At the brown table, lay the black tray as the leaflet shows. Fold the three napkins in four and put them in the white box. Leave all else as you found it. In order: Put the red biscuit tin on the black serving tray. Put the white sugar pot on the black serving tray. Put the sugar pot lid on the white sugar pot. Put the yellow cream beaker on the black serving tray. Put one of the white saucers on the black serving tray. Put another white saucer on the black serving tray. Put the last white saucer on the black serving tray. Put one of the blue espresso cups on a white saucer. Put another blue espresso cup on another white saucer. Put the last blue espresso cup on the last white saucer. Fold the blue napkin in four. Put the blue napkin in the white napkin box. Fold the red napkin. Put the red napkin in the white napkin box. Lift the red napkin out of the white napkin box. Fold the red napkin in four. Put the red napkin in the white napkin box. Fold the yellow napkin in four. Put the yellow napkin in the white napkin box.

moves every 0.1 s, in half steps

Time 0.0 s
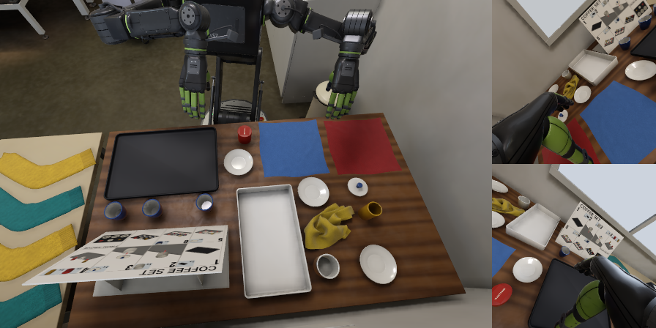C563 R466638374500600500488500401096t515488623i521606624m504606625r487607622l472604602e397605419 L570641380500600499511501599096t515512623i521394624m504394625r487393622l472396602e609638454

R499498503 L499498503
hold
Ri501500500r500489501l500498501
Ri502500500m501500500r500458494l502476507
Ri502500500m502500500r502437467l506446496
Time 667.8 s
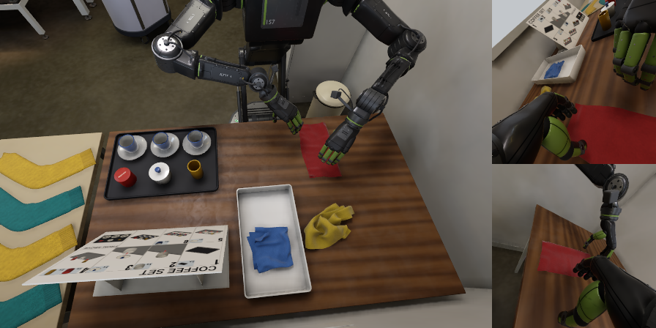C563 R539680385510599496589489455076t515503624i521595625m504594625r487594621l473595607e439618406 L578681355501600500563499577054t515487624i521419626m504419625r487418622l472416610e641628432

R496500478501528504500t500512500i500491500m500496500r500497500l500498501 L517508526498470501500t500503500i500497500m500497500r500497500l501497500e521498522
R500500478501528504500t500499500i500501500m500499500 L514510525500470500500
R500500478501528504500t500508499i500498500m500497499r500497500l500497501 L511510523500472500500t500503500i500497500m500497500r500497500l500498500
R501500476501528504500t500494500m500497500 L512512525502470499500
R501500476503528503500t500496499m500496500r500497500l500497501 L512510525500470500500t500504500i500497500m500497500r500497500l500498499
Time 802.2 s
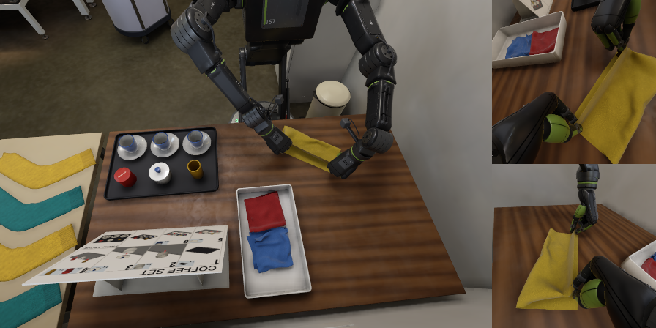C563 R538693370521591536571512430000t506546622i518545623m506545563r490543556l478541551e463595398 L586692346520591537573461556000t518458625i516447626m506455563r490457556l478458551e610628412

R496500500505520507500 L497502499502498499500
R496500501505520507500 L498502501
R496500500506516504500 L498500501501500497500
R496500500505512502500e504504499 L498500501
R497500499505508502500 L498500501502500499500
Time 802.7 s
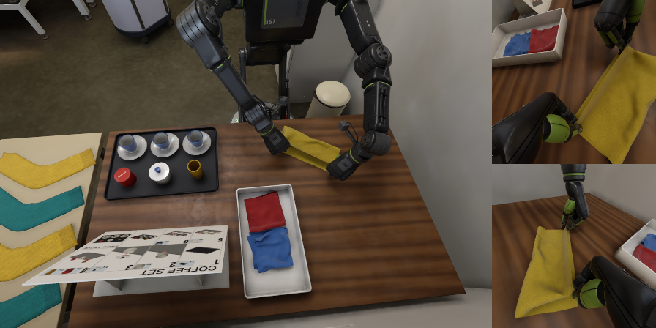C563 R537694369523590538558518421000t506546622i518545623m506545563r490543556l478541551e468591398 L585693345521590538572460556000t518458625i516447626m506455563r490457556l478458551e605627411

R497500499504506500500
hold
hold
hold
L501496504
R497496503498498501500t511511496i502487494 L501496502
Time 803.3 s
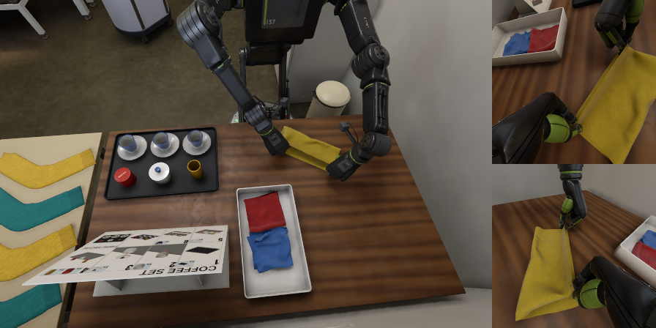C563 R537694369523589539557520420000t506546622i518544623m506545563r490543556l478541551e468591398 L585693345521590539572459556000t518458625i516447626m506455563r490457556l478458551e603627410

R495496504t510506498i501493496m500499503r500499502l500500501 L498496501t499486495i503517494m500501503r500501502l500501501
R493496503498498501500t510497501i499504500m500499506r500499503l501499503 L498496501498500501500t498497498i501505498m500501506r500501504l500501503
R493496503497496499500t510488503i498515502m500498508r500498508l501498507 L498496501t497507499i499494499m500502508r500504507l501503506
R493496503496496500500i498515503m500499508r500499505 L500496500498500501500t497505499i500497499m500501508r500502507l501502507
R491496506496496501500t512484503i497520503m500500506 L498494501t497511500i499490499m500500503r500501505
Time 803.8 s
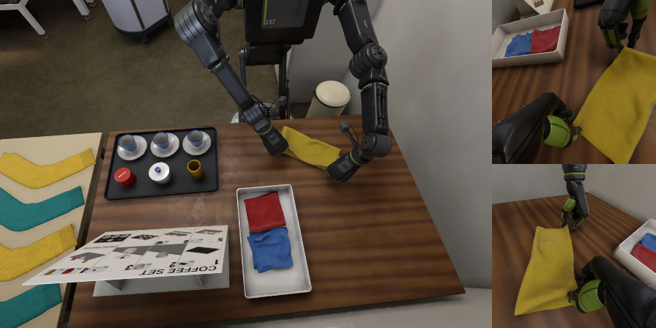C563 R535693369522590537559518421000t514535624i516558625m506543572r490541563l479539558e467590399 L585693343520590538573460556000t515463624i516443625m506457572r490460564l479461558e601626410

R493494503496496501500t504492501i498510501m500500502r500500502l500500502 L496494501498500501500t499507500i499493500m500500502r500499503
R493496503497496499500t500494500i499507500m500501501 L496496500t500508500i499492500m500499502r500500502
R492496501497496499500t498496500r500500502 L496496500498500501500t500505500i499494500
R492494501497494499500t498496500i500503500 L494494500t501505500i500495500
R492492501497492499500t499496500i500503500r500499501 L496492501496500501500t500504500i500496500
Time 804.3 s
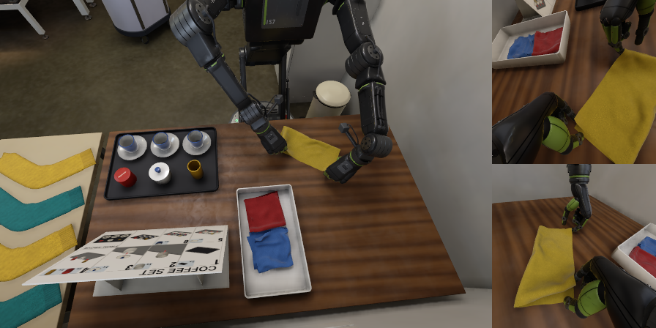C563 R533693369521591535562516423014t515527625i515567626m506544574r490541565l479539559e464590399 L584693342520591537573461557013t515473624i515433625m507456574r490460566l479461559e597625409

R491490499497490497500t500498500r500499501 L496490500
R490488497494488496500 L500488500497498499500
R488486498494484496500 L493484498497496499500
R488482498494482496500 L496482500496494500500
R492476497494480496500 L494476502495492498500
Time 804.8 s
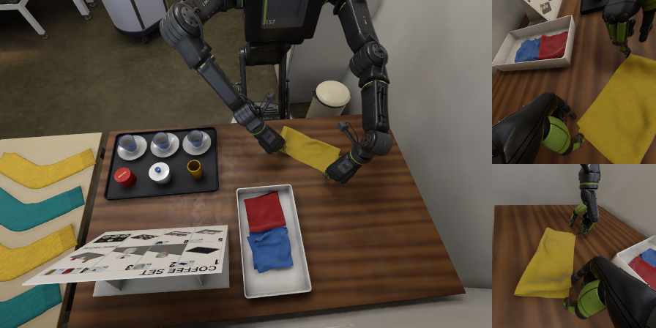C563 R530689368519592534574509433017t515525625i515569626m506544574r490540566l479539559e456593400 L583689340519592534571463561017t515476624i515431625m507456574r490460566l479461559e600625409

R496470495491478495500 L498472507493490498500
R498464494490476495500 L497466508491488499500
R498462494488476496500 L497462510491486499500
R500464496490476495500 L495464510492488501500e541486512
R500468496492480497500 L495470510492488501500
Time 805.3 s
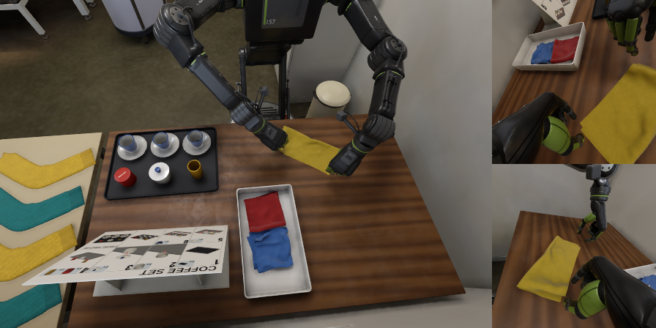C563 R529680366516595528587500451017t515525625i515569626m506544574r490540566l479539559e450595402 L581680341516594529563468571017t515476624i515431625m507456574r490460566l479461559e616623413

R501478497495486498500 L497478508496492500500
R500486500496492500500 L500486504497496499500
R498492501497496499500 L499490503
L499494503
R501498502
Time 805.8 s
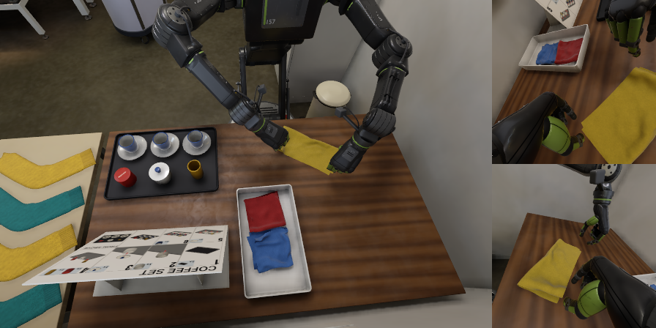C563 R529678365515595527590498456017t515525625i515569626m506544574r490540566l479539559e449595402 L581678342515595527560469573017t515476624i515431625m507456574r490460566l479461559e619622414

hold
hold
hold
hold
R503498503
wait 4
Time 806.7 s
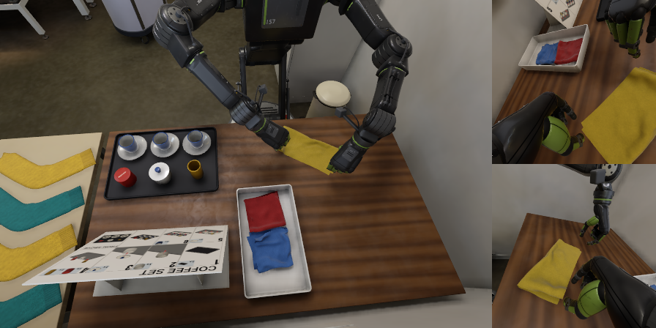C563 R530678365515595527590498456017t515525625i515569626m506544574r490540566l479539559e449595402 L581678342515595527560469573017t515476624i515431625m507456574r490460566l479461559e619622414

R503494501499500498500
R509490496498500494500
R517488493494500491500e504504499
R522484489493500488500e507502497
R527478487492502484500e507502497
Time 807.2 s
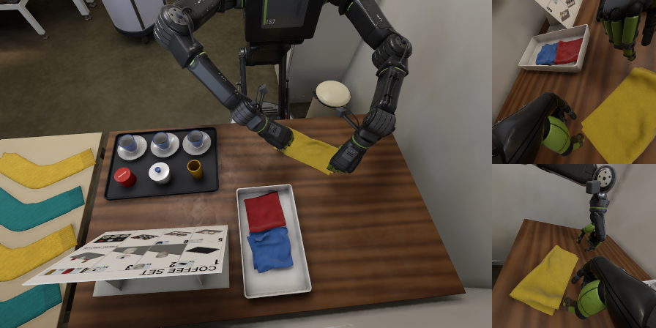C563 R533676363521595524589491456017t515525625i515569626m506544574r490540566l479539559e450596402 L581678342515595528561469573017t515476624i515431625m507456574r490460566l479461559e619622414

R531476481488504481500e507510495
R534472476486504480500e505514496
R533468470484506481500e507514495
R532468466482510481500e509512494
R530468460480514482500e509514494
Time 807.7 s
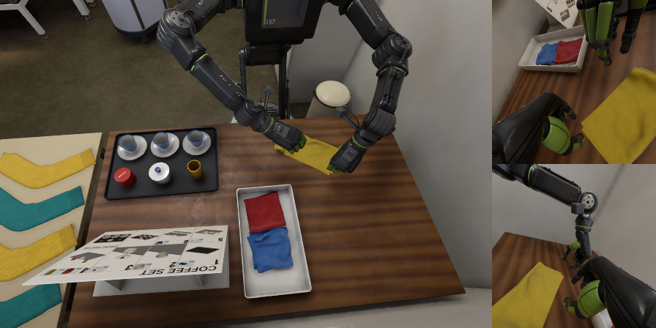C563 R544667353541591507582467454017t515525625i515569626m506544574r490540566l479539559e451597401 L581678342515595527561469573017t515476624i515431625m507456574r490460566l479461559e619622414

R524470456479516485500e507516495
R518472452480518487500e509516494
R511476451481522490500e507510497
R502486452484524498500e507512497
R497492454486524503500e507514497
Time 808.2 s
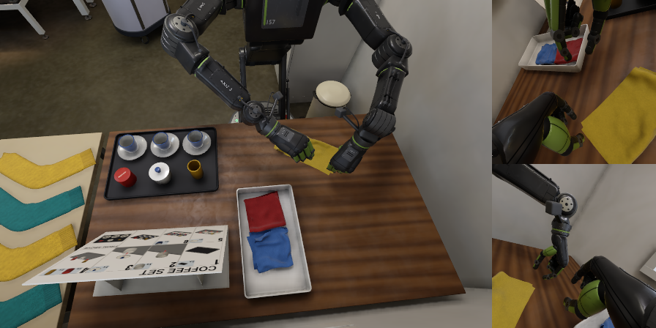C563 R548662338546587483569452446017t515525625i515569626m506544574r490540566l479539559e453600400 L581678342515595528560469573017t515476624i515431625m507456574r490460566l479461559e619622414

R492498458491522506500
R488510468495520510500
R485516478500516515500e509512496
R484522487505512517500e509516496
R485524500508508520500e507516497
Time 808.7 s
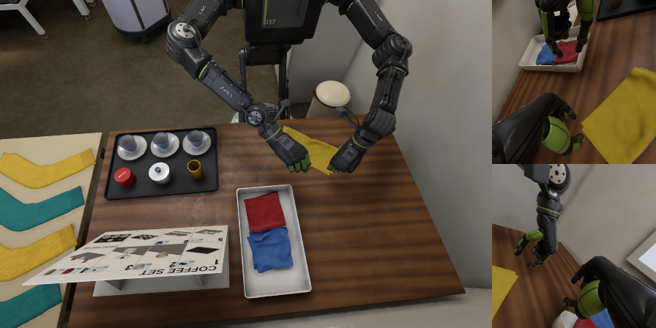C563 R543667331531592477566461435017t515525625i515569626m506544574r490540566l479539559e455604399 L581678342515595527560469573017t515476624i515431625m507456574r490460566l479461559e619622414

R482526509511502522500e507508497 Le495500498
R481520516511496522500e506504498
R480518521510490520500e502504499
R482512524509486518500e498504501
R482506524508484516500
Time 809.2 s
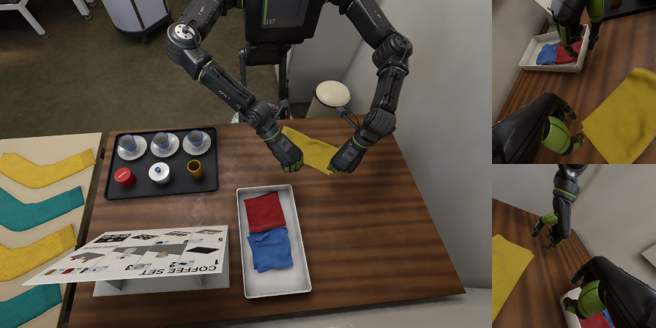C563 R537672335514598487576481438017t515525625i515569626m506544574r490540566l479539559e455605399 L581678342515595527560469573017t515476624i515431625m507456574r490460566l479461559e619621414

R485504527508482514500
R487498527507480512500e496502501 Le494500496
R491496525506482509500e496502501
R492496523504484505500e496502501
R495496519506486504500e500504500
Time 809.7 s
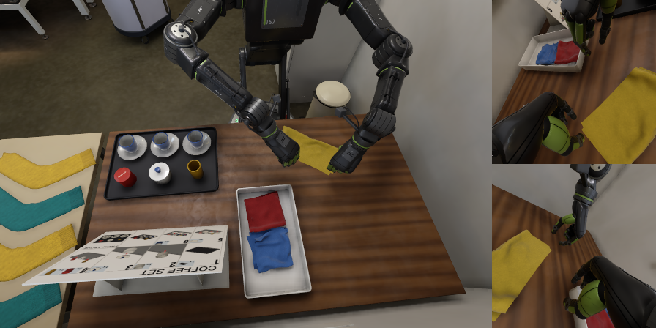C563 R534672342507600495587491451017t515525625i515569626m506544574r490540566l479539559e453605400 L581678342515595527561469573017t515476624i515431625m507456574r490460566l479461559e619621414

R496494517503488503500e500502500
R498494512503490501500e502504499
R498498507e504504499
R500496504500498500500
hold
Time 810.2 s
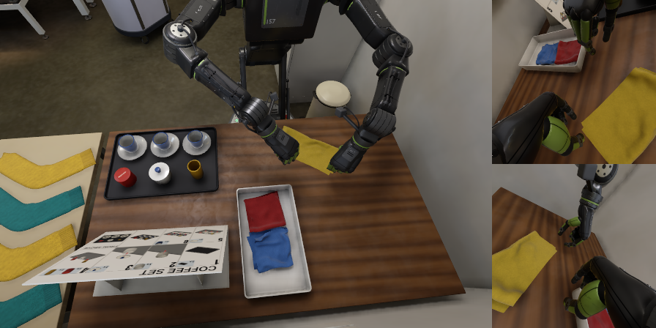C563 R534672344506600497590493456017t515525625i515569626m506544574r490540566l479539559e452605400 L581678342515595527561469573017t515476624i515431625m507456574r490460566l479461559e619621414

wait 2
Li500499501
Lt500507501i500491502m499499505r500501503l500500501
Lt500519502i501483502m498493527r500502517l501504509
Lt500529500i503471499m497466546r497482545l500495533
Lt500528498i504476498m497444541r496443551l496465547
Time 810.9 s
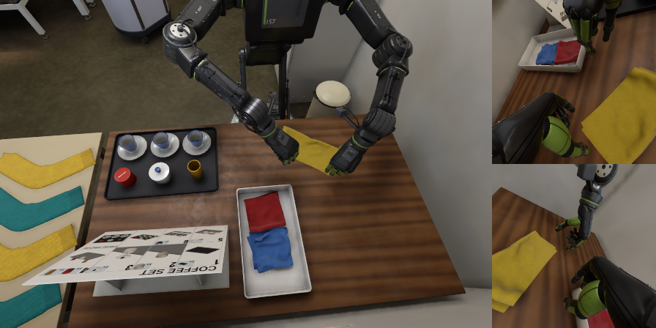C563 R534672344506600497590493456017t515525625i515569626m506544574r490540566l479539559e452605400 L581678342515595527561469573063t515499626i517406627m503437615r489454602l479462584e619621414

Lt500519497i505483497m499455521r496439534l490436531
Lm501474503r500454508l492442507
Lm501487499r501481498l497468494
Lr501492498
Lm500495500l501497498
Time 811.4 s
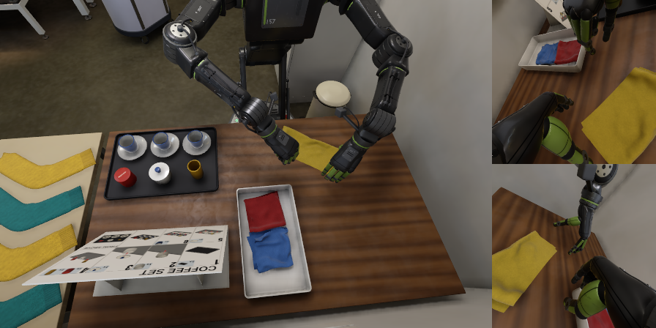C563 R534672344506600497590493456017t515525625i515569626m506544574r490540566l479539559e452605400 L581678342515595527561469573096t515512623i521395624m504394625r487394622l472398603e619621414

Rt500499500i500502500
Rt500491501i501511501m499499510r500499505l500499501
Rt500478501i502523501m498514534r499501525l501497515
Rt500470499i503530499m497536546r496526550l499509538
Rt500473497i504524497m498557536r497558548l494542546
